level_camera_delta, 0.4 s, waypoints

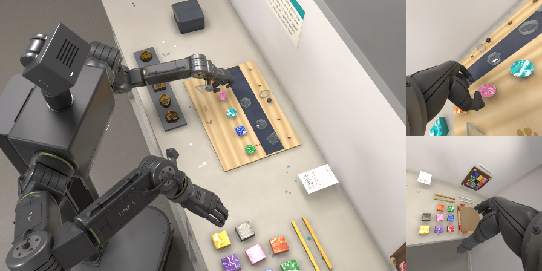R -15 1082 454, 0 100 0, 97 0 -24, 81, tips 13 -10 103, 18 89 104, 3 90 105, -11 90 102, -24 88 86. L 53 1483 1125, 0 100 0, -90 0 -43, 14, tips 15 -20 91, 14 -58 91, 6 -37 62, -8 -33 55, -18 -33 50. Base. Camera 1531, -1 85 52, 100 2 0

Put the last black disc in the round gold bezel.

R500500500500500500500 L670503469501504499501t500500500i500500500m500500500r500500500l500500500 B500500500
